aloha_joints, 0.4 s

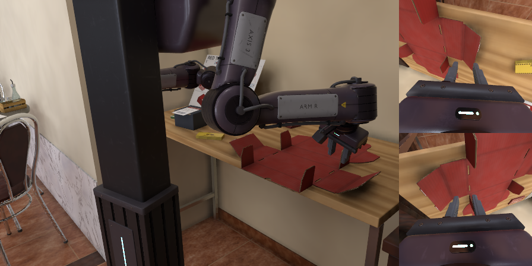R joints -25 -5 38 112 -65 -50 48, 348 -315 92, 46 17 -87, 24 92 31, 32. L joints -2 13 -19 98 -46 -54 57, 447 45 91, 32 -38 -87, 25 92 -31, 36. Torso joints 887. Base. Camera -561 -536 481, 75 58 -33, 59 -80 -6
[-0.036, 0.226, -0.328, 1.709, -0.804, -0.949, 1.003, 0.33, -0.430, -0.093, 0.665, 1.960, -1.127, -0.877, 0.831, 0.29, 0.887, 0.000, 0.000, 0.000]

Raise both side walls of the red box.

[-0.043, 0.226, -0.323, 1.718, -0.814, -0.953, 1.010, 0.40, -0.430, -0.094, 0.663, 1.964, -1.122, -0.886, 0.834, 0.40, 0.887, 0.000, 0.000, 0.000]
